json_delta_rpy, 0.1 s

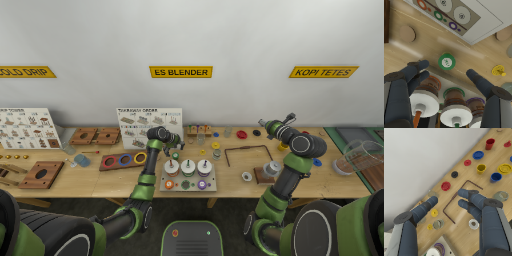R 524 -367 364, 63 -25 -74, -60 -76 -25, 38, tips 0 -28 146, 12 27 147, -12 27 147. L 550 107 104, 0 0 -100, 42 -91 0, 71, tips 0 45 145, 12 -44 147, -12 -44 147. Base. Head 0 52. Camera 109 -1 896, 62 0 -78, 0 -100 0

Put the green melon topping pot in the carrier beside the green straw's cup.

{"left": {"position": {"x": -0.4, "y": 0.2, "z": -3.9}, "rotation": {"roll": 0.0, "pitch": 0.0, "yaw": 0.3}, "grip": 0.55, "thumb": {"thumb_x": 0.0, "thumb_y": -3.1, "thumb_z": 0.0}, "index": {"index_x": 0.0, "index_y": 2.7, "index_z": 0.0}, "middle": {"middle_x": 0.0, "middle_y": 2.9, "middle_z": 0.0}}}
